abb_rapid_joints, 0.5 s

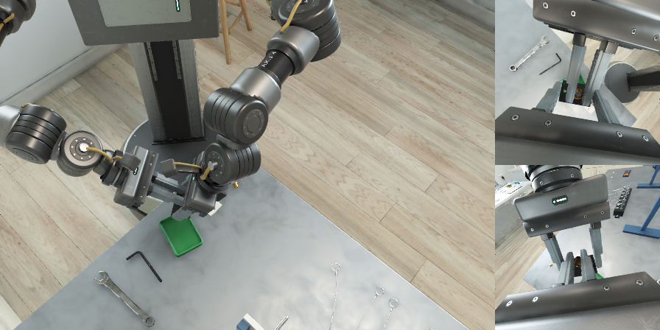R joints 82 22 -76 89 -43 3 80, 619 58 183, 22 83 -52, 97 -26 0, 13. L joints 107 14 -111 67 -57 44 50, 619 59 161, -13 -48 -86, -97 26 0, 59. Torso joints 667. Camera 1049 122 959, -53 8 -84, 12 99 2
T_ROB_R: MoveAbsJ [82.4,21.7,-76.0,89.1,-43.0,3.0,79.9], vmax, fine, tool0;
T_ROB_R: g_MoveTo 13.0;
T_ROB_L: MoveAbsJ [106.7,13.9,-110.8,67.0,-56.7,43.8,50.4], vmax, fine, tool0;
T_ROB_L: g_MoveTo 59.1;
Set_torso [666.9];

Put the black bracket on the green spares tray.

T_ROB_R: MoveAbsJ [80.4,21.8,-76.6,88.8,-41.8,2.3,78.1], vmax, fine, tool0;
T_ROB_R: g_MoveTo 0.0;
T_ROB_L: MoveAbsJ [106.8,13.9,-110.8,67.0,-56.8,43.9,50.3], vmax, fine, tool0;
T_ROB_L: g_MoveTo 49.3;
